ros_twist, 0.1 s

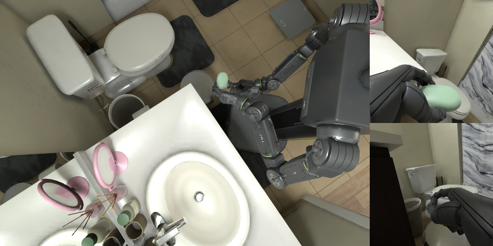R 282 -72 622, 50 65 -57, 86 -46 23, 0, tips 28 65 79, 24 92 101, 5 34 54, -8 32 50, -18 31 46. L 395 -24 896, 32 -78 -54, -93 -38 0, 45, tips 13 -12 105, 20 -68 105, 5 -70 105, -9 -36 47, -19 -35 43. Camera 510 276 1847, 1 -10 -99, -98 -20 1

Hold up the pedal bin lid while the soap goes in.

right_twist: {linear: {x: -0.001, y: -0.003, z: 0.000}, angular: {x: 0.00, y: 0.00, z: 0.00}}
right_gripper: {position: 0.000}
right_thumb: {thumb_x: 0.000, thumb_y: 0.000, thumb_z: 0.000}
right_index: {index_x: 0.000, index_y: 0.000, index_z: 0.000}
right_middle: {middle_x: 0.000, middle_y: 0.000, middle_z: 0.000}
right_ring: {ring_x: 0.000, ring_y: 0.000, ring_z: 0.000}
right_little: {little_x: 0.000, little_y: 0.000, little_z: 0.000}
left_twist: {linear: {x: 0.000, y: 0.000, z: 0.000}, angular: {x: 0.00, y: 0.00, z: 0.00}}
left_gripper: {position: 0.030}
left_thumb: {thumb_x: 0.000, thumb_y: 0.000, thumb_z: 0.000}
left_index: {index_x: 0.000, index_y: 0.000, index_z: 0.000}
left_middle: {middle_x: 0.000, middle_y: 0.000, middle_z: 0.000}
left_ring: {ring_x: 0.000, ring_y: 0.000, ring_z: 0.000}
left_little: {little_x: 0.000, little_y: 0.000, little_z: 0.000}
